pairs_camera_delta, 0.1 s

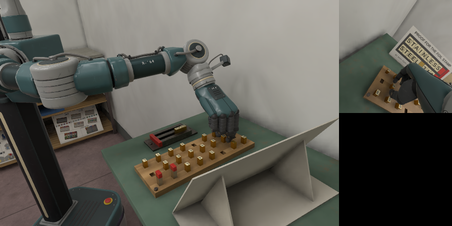R 143 59 593, 9 90 43, 52 32 -79, 9, tips 15 30 124, 15 64 125, 6 44 74, -10 40 66, -22 39 59. Camera 353, -9 -90 -43

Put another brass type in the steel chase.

position x=+0 y=+0 z=+1 rotation rx=+0.1 ry=-0.1 rz=+0.0 grip=-2 thumb thumb_x=+0 thumb_y=+2 thumb_z=+0 index index_x=+0 index_y=-2 index_z=+0 middle middle_x=+0 middle_y=+0 middle_z=+0 ring ring_x=+0 ring_y=+0 ring_z=+0 little little_x=+1 little_y=+1 little_z=-1
